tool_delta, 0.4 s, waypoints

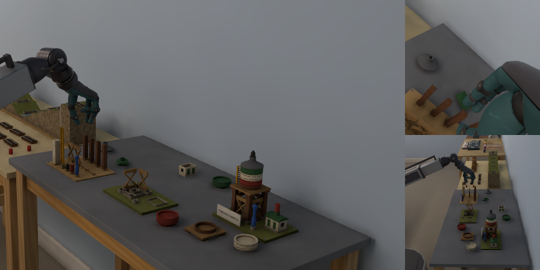R -343 520 1862, 1 100 1, 74 -1 67, 25, tips 14 28 122, 24 67 123, 6 68 123, -9 31 79, -18 32 70. Base. Camera 678, 1 28 96, 100 -5 0

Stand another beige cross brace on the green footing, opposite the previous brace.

R565494557501500505501t500500500i500500500m500500500r500499499l500500501
